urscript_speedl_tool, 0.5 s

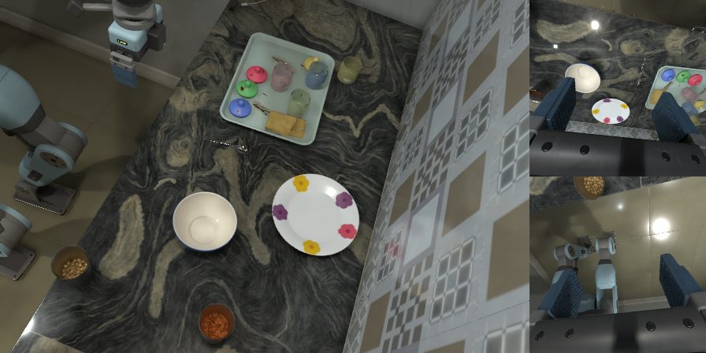R -352 700 284, 0 100 0, -34 0 -94, 94. L -125 658 601, 0 100 0, 34 0 94, 94. Camera 1046, 14 86 49, 99 -16 0

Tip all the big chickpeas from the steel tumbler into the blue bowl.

speedl(in_tool([0.000, 0.000, 0.000, 0.00, 0.00, 0.00]), a=5) # right
rq_move(0) # right
speedl(in_tool([0.002, -0.031, 0.023, 0.11, 0.10, -0.15]), a=5) # left
rq_move(0) # left
